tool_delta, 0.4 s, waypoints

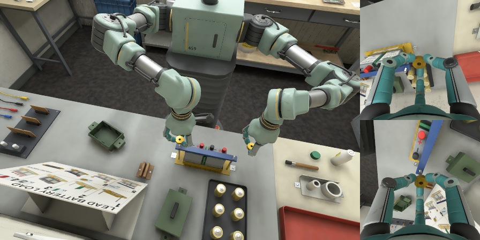R 14 598 340, 0 100 0, -41 0 -91, 23, tips 0 -18 146, 17 11 146, -18 10 147. L 275 619 325, 0 100 1, 100 0 9, 22, tips 0 16 146, 16 -10 146, -19 -10 146. Base. Camera 776, 2 82 57, 100 -2 0

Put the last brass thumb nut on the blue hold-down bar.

R500500499500500500485t500509496i486493493m515493494 L478439471499500458485t500487493i483509490m517510490 B500500500
